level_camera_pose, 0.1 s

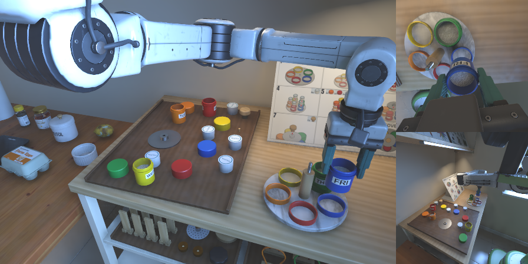R 288 396 456, 0 100 0, 96 0 -27, 56. Base. Camera 531, -3 54 84, 100 5 0
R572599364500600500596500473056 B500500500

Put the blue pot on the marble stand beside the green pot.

R572600364500600500596500473050
